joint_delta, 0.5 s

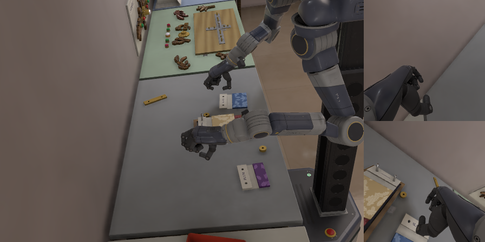R joints 78 36 -129 127 -10 -83 66, 362 -121 86, 9 2 -100, 99 -7 9, 21, tips 17 22 107, 17 72 107, 7 44 74, -10 40 66, -21 39 59. L joints -60 -27 85 113 60 -45 -43, 470 346 164, 54 4 -84, -82 28 -51, 22, tips 16 -21 107, 17 -72 108, 6 -44 74, -10 -40 66, -22 -39 60. Torso joints 620. Base. Camera 390 1211 944, 9 -80 -60, -99 -1 -14

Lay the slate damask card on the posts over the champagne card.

R553553445438567572523499t500500500i500501500m500500501r500500500l500500500 L499500501501499500501501t500500500i500500500m500500500r500500499l500500500 B500500500
